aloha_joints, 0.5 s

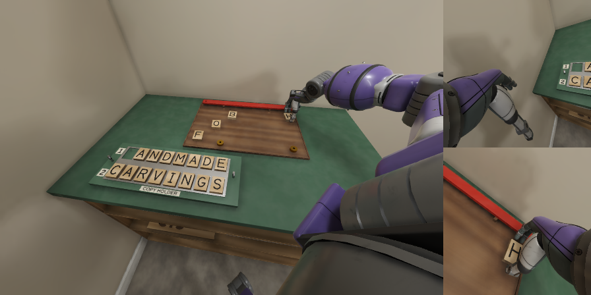R joints 130 94 -122 73 73 -38 36, 403 -694 29, 1 1 -100, 72 -70 0, 62, tips 15 8 124, 24 85 125, 6 85 125, -10 40 66. L joints 83 39 -16 114 47 -115 30, 525 251 247, 0 0 -100, -100 0 0, 96, tips 15 12 123, 21 -106 124, 4 -106 125, -13 -107 122. Torso joints 417. Base. Head -40 47. Camera 152 -51 447, 52 -44 -73, -64 -76 0
[1.447, 0.679, -0.286, 1.982, 0.819, -2.009, 0.522, 1.00, 0.015, 0.012, 0.123, 0.021, -0.106, 0.124, 0.004, -0.106, 0.125, -0.013, -0.107, 0.122, 2.267, 1.644, -2.129, 1.278, 1.279, -0.668, 0.629, 0.65, 0.015, 0.008, 0.124, 0.024, 0.085, 0.125, 0.006, 0.085, 0.125, -0.010, 0.040, 0.066, 0.417, 0.000, 0.000, 0.000, -0.701, 0.822]

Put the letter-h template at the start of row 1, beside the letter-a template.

[1.447, 0.679, -0.286, 1.982, 0.819, -2.009, 0.522, 1.00, 0.015, 0.012, 0.123, 0.021, -0.106, 0.124, 0.004, -0.106, 0.125, -0.013, -0.107, 0.122, 2.261, 1.642, -2.133, 1.274, 1.289, -0.656, 0.618, 0.58, 0.015, 0.012, 0.124, 0.024, 0.081, 0.125, 0.006, 0.081, 0.125, -0.010, 0.040, 0.065, 0.417, 0.000, 0.000, 0.000, -0.700, 0.822]
